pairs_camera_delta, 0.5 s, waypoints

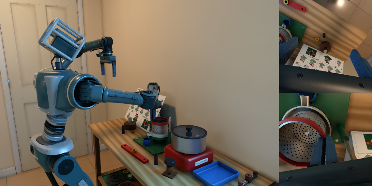R 93 165 1438, 2 98 21, -72 -13 68, 4. L -204 -124 1402, 2 98 22, -71 -14 69, 110. Base. Camera 640, -2 -98 -22

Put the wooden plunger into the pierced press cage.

R: position x=+0 y=-1 z=+0 grip=+14 | L: position x=+0 y=+0 z=+0 | base forward=+0 left=+0 turn_left=+0.0
